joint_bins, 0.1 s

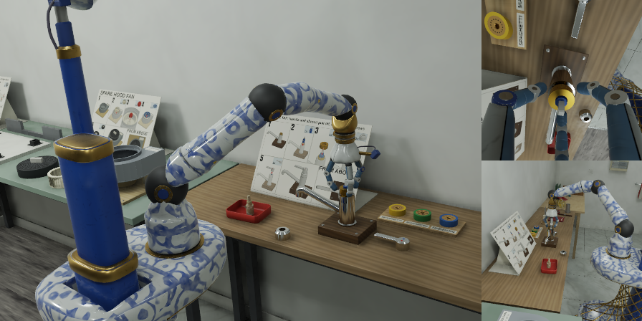R joints 52 50 48 78 -38 69 -165, 561 -227 930, 0 0 -100, -96 27 0, 54, tips 0 -35 147, 30 17 147, -31 18 146. Torso joints 514. Camera -853 -1123 1659, 69 64 -35, 66 -75 -9

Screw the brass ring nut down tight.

128 128 128 128 128 128 127 98 128 128 128 128 128 128 128 128 128 128
